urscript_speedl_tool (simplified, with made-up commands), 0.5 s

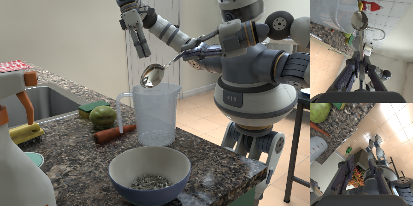R -42 144 999, 31 93 -20, 10 18 98, 40. L 90 111 760, -91 28 32, -33 -94 -11, 12. Camera 1245, -1 32 95, 100 4 0

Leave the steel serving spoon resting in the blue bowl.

right: speedl(in_tool([0.000, 0.000, 0.000, 0.00, 0.00, 0.00]), a=5)
right: rq_move(171)
left: speedl(in_tool([0.043, 0.065, -0.027, 0.47, 0.01, 0.33]), a=5)
left: rq_move(254)
